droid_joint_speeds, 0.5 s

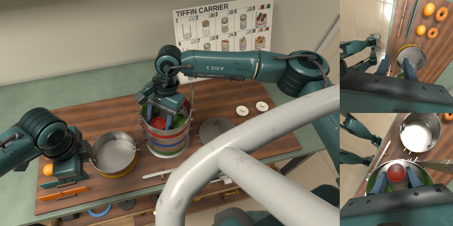R joints 90 15 -91 78 -73 82 -67, 468 17 175, -19 24 -95, 78 62 0, 52. L joints 122 56 -124 118 103 -76 -42, 397 247 195, 0 -1 -100, 99 -12 0, 36. Torso joints 455. Base. Camera 129 99 748, 52 -18 -83, -35 -94 -2

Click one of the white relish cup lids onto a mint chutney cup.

[0.16, 0.07, 0.09, 0.10, 0.09, 0.13, 0.13, 0.53, 0.00, 0.00, 0.00, 0.00, 0.00, 0.00, 0.00, 0.67, 0.000, 0.000, 0.000, 0.000]
